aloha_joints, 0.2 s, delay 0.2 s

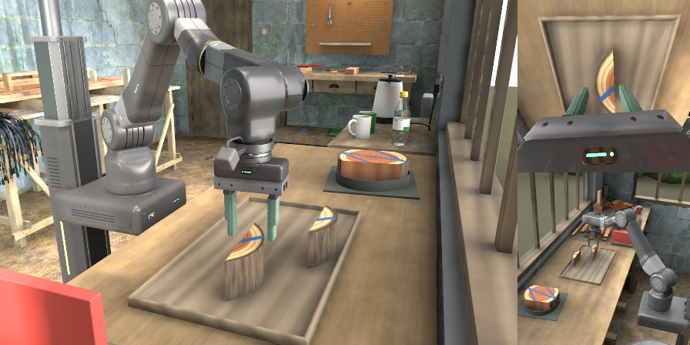R joints 30 56 45 0 80 -125, 609 -398 101, 0 0 -100, -100 -8 0, 57. Torso joints 399. Base. Camera 861 -1008 402, -35 89 -29, 93 37 0
[0.532, 0.977, 0.777, 0.002, 1.389, -2.187, 0.52, 0.399, 0.000, 0.000, 0.000]

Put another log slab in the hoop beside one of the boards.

[0.533, 0.989, 0.803, 0.002, 1.349, -2.188, 0.52, 0.399, 0.000, 0.000, 0.000]
